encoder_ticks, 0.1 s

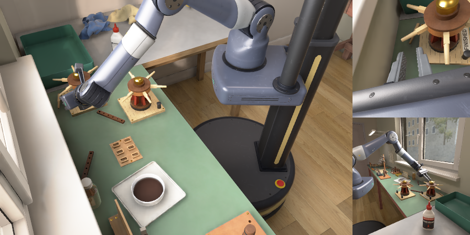R joints -32 70 61 -69 57 -58, 676 180 113, 60 -54 -58, -69 -72 -4, 22. Torso joints 464. Base. Camera 302 968 833, 1 -70 -72, -100 -2 1
1683,2840,2740,1263,2694,1385,22,464,0,0,2048

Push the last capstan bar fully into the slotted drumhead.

1678,2918,2685,1208,2700,1432,22,464,0,0,2048
